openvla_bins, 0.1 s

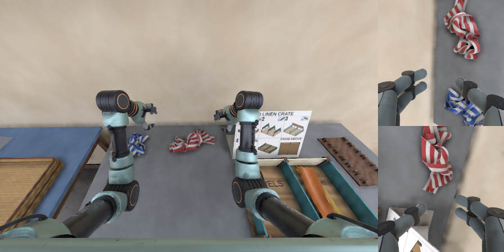R 166 -14 668, -20 32 92, -33 -91 25, 44, tips 0 -31 146, 12 30 146, -12 30 147. L -178 -37 617, 24 17 96, 0 98 -17, 44, tips 0 31 146, 12 -30 147, -12 -30 147. Base. Head 0 48. Camera 733, 0 -67 -74

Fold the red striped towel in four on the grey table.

127 131 135 125 126 114 90 128 128 128 128 128 128 128 128 128 128 128 128 128 128 128 90 128 128 128 128 128 128 128 128 128 128 128 128 128 128
